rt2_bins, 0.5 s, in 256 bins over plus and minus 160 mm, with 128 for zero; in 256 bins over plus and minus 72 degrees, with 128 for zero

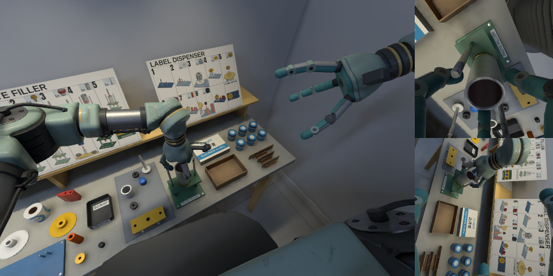R 338 -329 1272, 38 71 -60, 90 -15 40, 142, tips 0 -82 147, 71 41 147, -71 41 147. L 439 -53 987, 0 0 -100, -99 -15 0, 59, tips 0 38 146, 32 -19 146, -33 -18 146. Base. Camera 100 -30 1499, 64 -23 -73, -34 -94 0

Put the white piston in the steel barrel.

0 128 128 128 128 128 128 0 128 128 128 128 128 128 128 128 128 137 135 167 120 108 128 177 128 120 128 121 133 129 136 132 128 128 128 128
